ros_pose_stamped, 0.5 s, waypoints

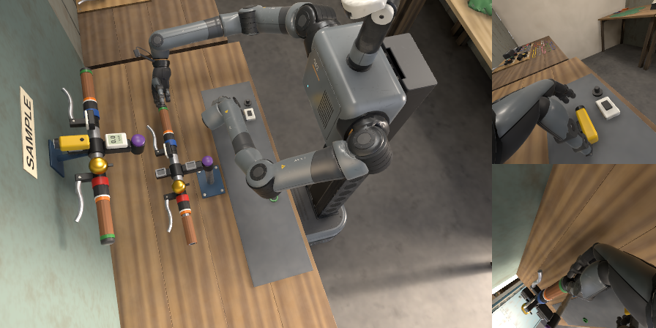R 593 -281 1020, -1 100 0, 26 0 -97, 8, tips 17 34 123, 24 58 125, 6 60 124, -13 40 67. L 339 -237 915, -34 0 -94, 2 100 0, 93, tips 17 8 123, 29 -101 125, 6 -102 125, -13 -40 67. Base. Camera 521 539 2210, -13 -39 -91, -97 25 3
right_pose: {position: {x: 0.5929, y: -0.2807, z: 1.0203}, orientation: {x: -0.700, y: -0.097, z: -0.090, w: 0.702}}
right_gripper: {position: 0.0078}
right_thumb: {thumb_x: 0.0170, thumb_y: 0.0344, thumb_z: 0.1234}
right_index: {index_x: 0.0245, index_y: 0.0579, index_z: 0.1247}
right_middle: {middle_x: 0.0056, middle_y: 0.0595, middle_z: 0.1244}
right_ring: {ring_x: -0.0131, ring_y: 0.0401, ring_z: 0.0668}
left_pose: {position: {x: 0.3389, y: -0.2374, z: 0.9145}, orientation: {x: -0.012, y: -0.985, z: 0.000, w: 0.173}}
left_gripper: {position: 0.0928}
left_thumb: {thumb_x: 0.0169, thumb_y: 0.0079, thumb_z: 0.1234}
left_index: {index_x: 0.0286, index_y: -0.1011, index_z: 0.1245}
left_middle: {middle_x: 0.0056, middle_y: -0.1016, middle_z: 0.1249}
left_ring: {ring_x: -0.0131, ring_y: -0.0402, ring_z: 0.0665}
base: {forward: 0.0000, left: 0.0000, turn_left: 0.000}

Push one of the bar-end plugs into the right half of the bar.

right_pose: {position: {x: 0.5929, y: -0.2544, z: 1.0201}, orientation: {x: -0.700, y: -0.097, z: -0.089, w: 0.702}}
right_gripper: {position: 0.0000}
right_thumb: {thumb_x: 0.0170, thumb_y: 0.0408, thumb_z: 0.1220}
right_index: {index_x: 0.0244, index_y: 0.0545, index_z: 0.1239}
right_middle: {middle_x: 0.0056, middle_y: 0.0562, middle_z: 0.1237}
right_ring: {ring_x: -0.0131, ring_y: 0.0401, ring_z: 0.0640}
left_pose: {position: {x: 0.3389, y: -0.2370, z: 0.9147}, orientation: {x: -0.012, y: -0.985, z: 0.000, w: 0.172}}
left_gripper: {position: 0.0927}
left_thumb: {thumb_x: 0.0170, thumb_y: 0.0079, thumb_z: 0.1236}
left_index: {index_x: 0.0282, index_y: -0.1011, index_z: 0.1245}
left_middle: {middle_x: 0.0056, middle_y: -0.1018, middle_z: 0.1249}
left_ring: {ring_x: -0.0131, ring_y: -0.0402, ring_z: 0.0666}
base: {forward: 0.0000, left: 0.0000, turn_left: -0.005}
